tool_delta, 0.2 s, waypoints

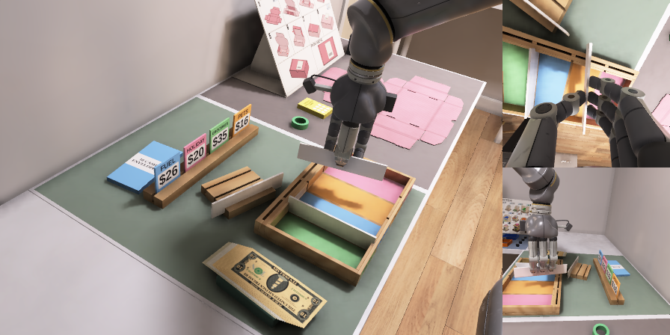R 235 499 728, 3 100 7, 31 -7 95, 0, tips 0 -11 175, 30 10 178, 0 10 178, -30 9 178. Camera 602, 6 60 79, 100 -10 0

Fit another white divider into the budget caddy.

R475512506499499515500t500524487i500488494m500487494r500487494
